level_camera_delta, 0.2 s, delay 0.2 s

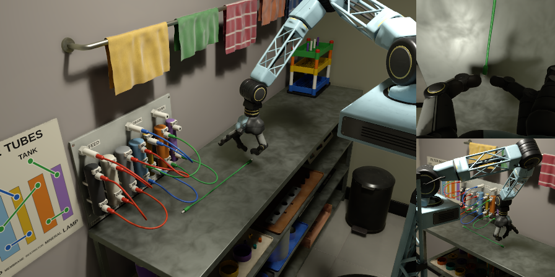R 142 804 1398, -5 100 3, -81 -5 58, 16, tips 0 -20 158, 30 125 157, 0 19 160, -30 125 157. Base. Camera 867, -2 46 89, 100 4 0

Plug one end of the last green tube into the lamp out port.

R504505504500502500500t500500500i500499501m500500500r500500500 B500500500
